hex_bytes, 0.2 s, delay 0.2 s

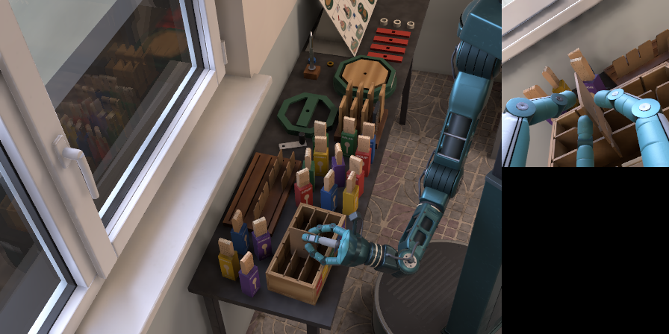R 33 1375 1004, -87 18 46, 38 84 39, 26, tips 0 -21 152, 18 10 153, -18 11 152. Base. Camera 1527, -7 73 68, 100 9 0

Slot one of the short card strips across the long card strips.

8027E985A5D46BB7D5D3F800800800800800800800800800800800800
